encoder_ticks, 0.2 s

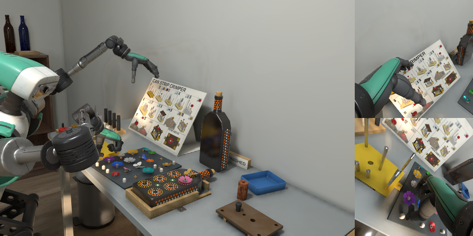R joints 131 40 -93 131 71 -73 72, 466 -2 37, 1 0 -100, 91 41 1, 30, tips 16 16 107, 16 78 108, 6 43 74, -10 41 66, -21 39 60. L joints 141 55 -80 80 91 -75 35, 665 265 296, 20 -31 -93, -98 -4 -19, 96, tips 15 12 123, 21 -106 124, 4 -106 125, -13 -107 122, -28 -104 102. Torso joints 75. Base. Camera 354 -1146 555, 31 90 -30, 95 -31 4
3539,2505,985,3538,2857,1212,2867,30,16,16,107,16,78,108,6,43,74,-10,41,66,-21,39,60,3647,2674,1141,2959,3084,1192,2451,96,15,12,123,21,-106,124,4,-106,125,-13,-107,122,-28,-104,102,75,0,0,2048

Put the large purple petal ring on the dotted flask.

3529,2505,977,3544,2838,1219,2872,29,15,16,107,16,78,107,6,43,74,-10,41,66,-21,39,59,3647,2675,1141,2960,3084,1192,2451,96,15,12,123,21,-106,124,4,-106,125,-13,-107,122,-28,-104,102,75,0,0,2048
